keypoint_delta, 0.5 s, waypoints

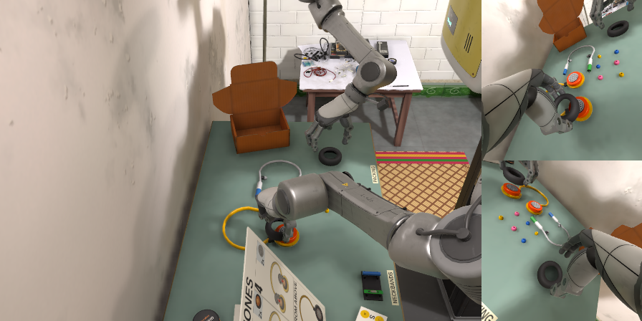R 202 829 984, 0 100 0, -99 0 -14, 73, tips 11 6 134, 26 95 135, 7 95 135, -11 44 71. L 38 822 687, 0 100 1, 46 0 -89, 57, tips 12 -13 134, 26 -87 135, 6 -86 135, -12 -46 60. Camera 887, -4 67 75, 100 6 0

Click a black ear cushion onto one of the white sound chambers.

R500500500505500500496500499t500500500i500500500m500501500r500500500 L494504500494499512506499488t503456488i498524495m500521494r501501501
